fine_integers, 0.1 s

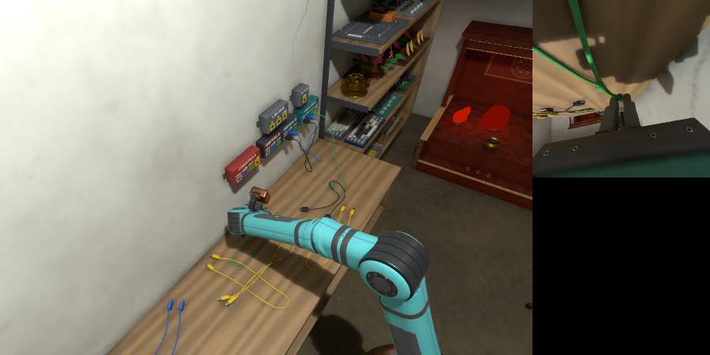R 842 -141 46, 23 -76 -61, 96 28 2, 11. Camera 213 449 1037, 52 -51 -68, -73 -68 -6
84168,-14066,4592,13960,18458,-6663,1055

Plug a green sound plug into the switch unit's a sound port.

82880,-12304,11123,13394,19133,-5707,10
